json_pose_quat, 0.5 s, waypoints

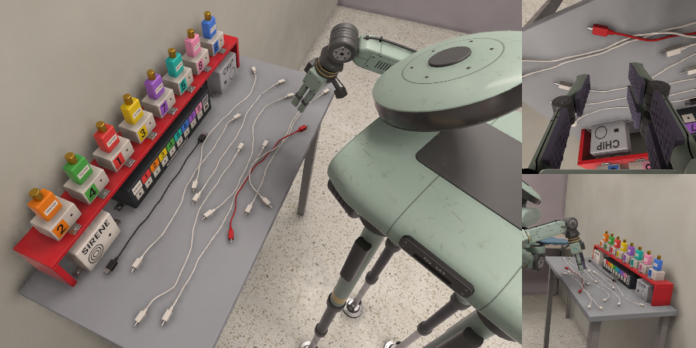R 525 -121 139, 35 5 -94, -7 100 2, 41. Base. Camera -11 538 894, 45 -40 -80, -67 -74 0
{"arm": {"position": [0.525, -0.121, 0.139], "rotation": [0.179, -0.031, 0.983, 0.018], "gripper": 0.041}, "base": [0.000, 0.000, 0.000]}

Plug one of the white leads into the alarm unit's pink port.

{"arm": {"position": [0.589, -0.078, 0.119], "rotation": [0.141, 0.258, 0.955, -0.029], "gripper": 0.024}}
